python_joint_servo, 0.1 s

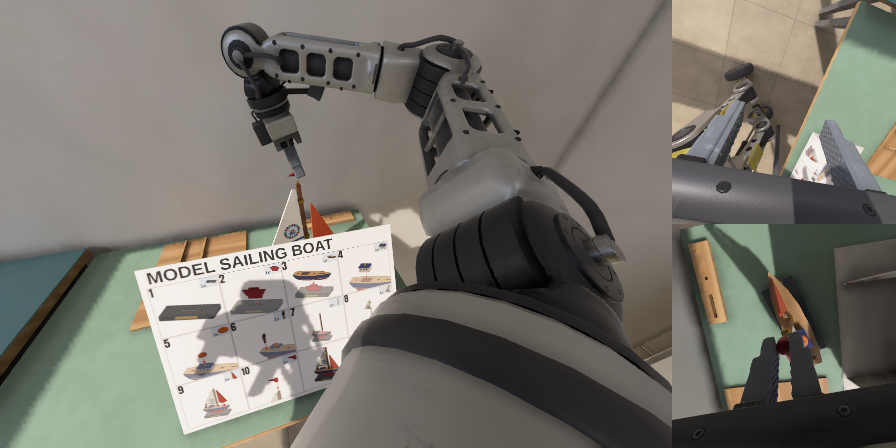R joints 124 62 -113 95 -81 110 -26, 410 -389 1141, -14 -22 -97, -82 57 -1, 12. L joints 109 66 -78 118 -68 111 -66, 340 272 1173, 0 0 -100, 84 -55 0, 69. Torso joints 467. Base. Head -55 39. Camera 89 -70 1352, 44 -64 -63, -82 -57 0
right.servo_j([2.171, 1.074, -1.970, 1.658, -1.407, 1.916, -0.450])
right.gripper.move(0.012)
left.servo_j([1.899, 1.148, -1.364, 2.062, -1.189, 1.942, -1.149])
left.gripper.move(0.069)
torso.move(0.467)
base.move(0.000, 0.000, 0.000)
head.move(-0.962, 0.680)

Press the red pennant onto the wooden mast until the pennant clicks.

right.servo_j([2.154, 1.061, -1.969, 1.658, -1.406, 1.897, -0.437])
right.gripper.move(0.000)
head.move(-0.960, 0.680)
